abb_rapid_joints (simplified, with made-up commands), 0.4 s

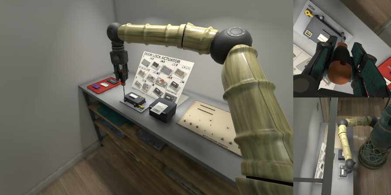R joints 119 19 73 78 -63 -90 -98, 819 11 195, 2 -1 -100, 45 89 0, 30. Torso joints 483. Base. Camera 137 -16 491, 82 -14 -55, -17 -98 0
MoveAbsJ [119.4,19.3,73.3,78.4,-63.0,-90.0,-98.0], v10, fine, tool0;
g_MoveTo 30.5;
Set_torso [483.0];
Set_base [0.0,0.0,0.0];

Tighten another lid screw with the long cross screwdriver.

MoveAbsJ [123.3,17.1,66.5,77.5,-56.8,-86.4,-50.3], v80, fine, tool0;
g_MoveTo 0.3;
Set_torso [481.6];
